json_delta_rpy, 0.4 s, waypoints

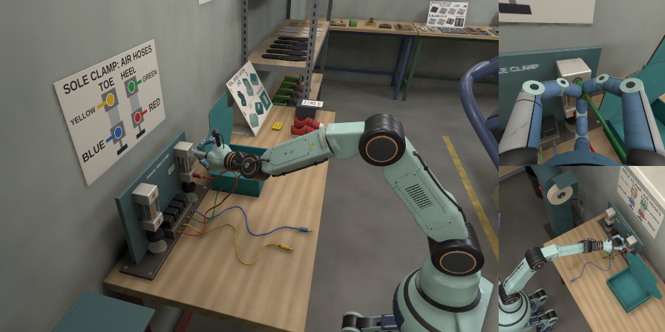R 753 -101 239, 92 -36 -14, -38 -81 -44, 9, tips 0 -9 130, 13 2 132, -13 8 133. Base. Camera 310 755 810, 24 -80 -55, -96 -29 1

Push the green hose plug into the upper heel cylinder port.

{"arm": {"position": {"x": 3.8, "y": 1.2, "z": 0.0}, "rotation": {"roll": 0.3, "pitch": -1.6, "yaw": 0.5}, "grip": 0.00, "thumb": {"thumb_x": 0.0, "thumb_y": 0.7, "thumb_z": 0.2}, "index": {"index_x": -11.1, "index_y": -0.9, "index_z": -6.0}, "middle": {"middle_x": 9.7, "middle_y": -5.5, "middle_z": -6.1}}, "base": {"forward": -0.7, "left": 0.3, "turn_left": 0.0}}
